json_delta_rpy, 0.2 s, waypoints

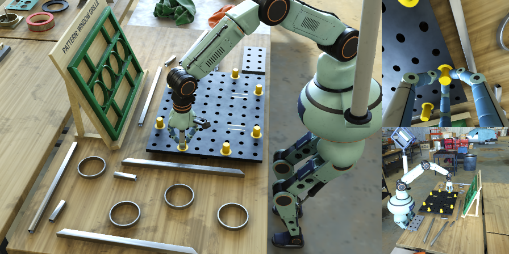R 483 351 68, 1 0 -100, 79 62 1, 18, tips 0 -17 145, 14 8 145, -15 8 145. Base. Camera 292 1416 1098, 11 -74 -67, -99 -14 -1

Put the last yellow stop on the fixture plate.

{"arm": {"position": {"x": -0.1, "y": -0.1, "z": -0.7}, "grip": 0.00, "thumb": {"thumb_x": 0.0, "thumb_y": 8.0, "thumb_z": -4.0}, "index": {"index_x": -11.0, "index_y": -6.0, "index_z": -6.0}, "middle": {"middle_x": 11.0, "middle_y": -7.0, "middle_z": -6.0}}, "base": {"forward": -0.1, "left": 0.0, "turn_left": 0.0}}
